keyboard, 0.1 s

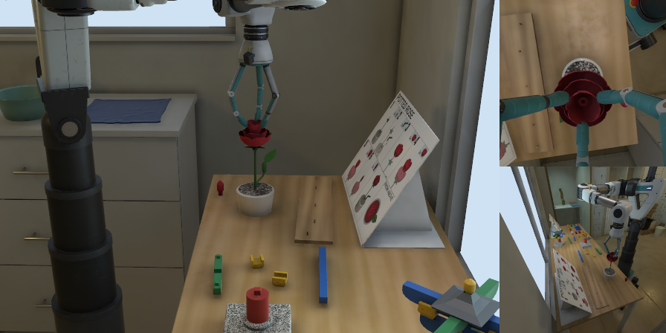R 10 456 1455, -1 100 -4, -74 1 67, 37, tips 0 -25 199, 22 13 199, -21 12 199. Base. Camera 699, 0 37 93, 100 1 0

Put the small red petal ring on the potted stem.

> d1 f2 x15
